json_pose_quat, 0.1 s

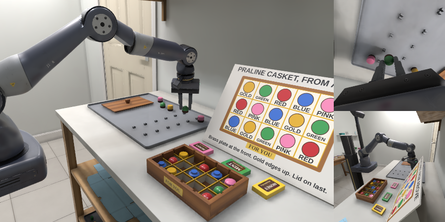R 719 -124 71, 15 10 -98, -61 79 -1, 27. Base. Camera 9 -754 393, 65 68 -34, 72 -69 1
{"arm": {"position": [0.719, -0.124, 0.071], "rotation": [0.088, -0.320, 0.943, 0.023], "gripper": 0.027}, "base": [0.000, 0.000, 0.000]}

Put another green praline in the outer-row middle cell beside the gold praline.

{"arm": {"position": [0.678, -0.160, 0.076], "rotation": [0.088, -0.295, 0.951, 0.021], "gripper": 0.024}}
